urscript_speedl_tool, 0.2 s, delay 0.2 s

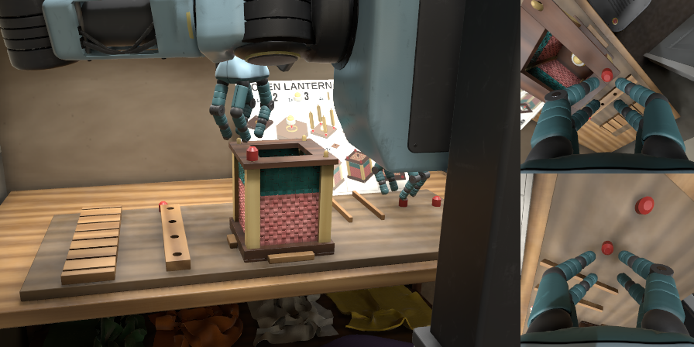R 302 354 1078, 0 100 -1, 67 0 -74, 30, tips 19 -23 131, 19 23 131, -19 23 131, -19 -23 131. L -27 174 835, 0 100 0, -54 0 -84, 20, tips 18 18 131, 19 -18 131, -19 -18 131, -19 18 131. Base. Camera 414, 0 28 96, 100 0 0

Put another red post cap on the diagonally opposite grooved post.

speedl(in_tool([-0.002, -0.002, 0.006, 0.00, 0.00, 0.00]), a=5) # right
rq_move(186) # right
set_thumb([0.000, 0.000, 0.000]) # right
set_index([0.000, 0.000, 0.000]) # right
set_middle([0.000, 0.000, 0.000]) # right
set_ring([0.000, 0.000, 0.000]) # right
speedl(in_tool([0.000, 0.000, 0.000, 0.00, 0.00, 0.00]), a=5) # left
rq_move(208) # left
set_thumb([0.000, 0.000, 0.000]) # left
set_index([0.000, 0.000, 0.000]) # left
set_middle([0.000, 0.000, 0.000]) # left
set_ring([0.000, 0.000, 0.000]) # left
set_base([0.000, 0.000, 0.00])
